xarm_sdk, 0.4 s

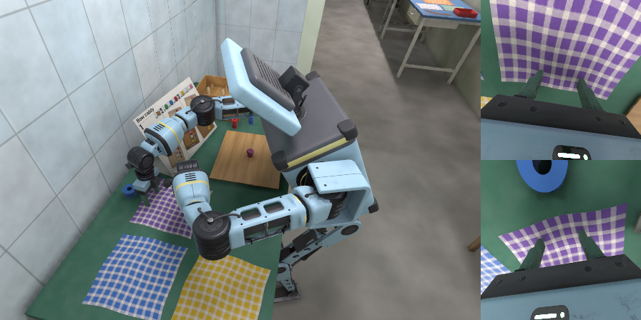R 634 -40 24, 0 1 -100, -41 -91 -1, 66. L 469 34 24, 1 1 -100, -40 -92 -1, 66. Base. Camera 394 718 912, -11 -72 -68, -99 13 3
right.set_servo_cartesian([633.5, -39.8, 24.0, -179.3, 0.5, -24.4])
right.set_gripper_position(510)
left.set_servo_cartesian([468.7, 34.4, 24.1, -179.5, -0.2, -23.4])
left.set_gripper_position(510)
base.move(0.0, 0.0, 0.0)

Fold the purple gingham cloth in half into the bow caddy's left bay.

right.set_servo_cartesian([633.6, -39.8, 19.4, -179.2, 0.5, -24.4])
left.set_servo_cartesian([468.4, 34.5, 19.5, -179.5, -0.2, -23.4])
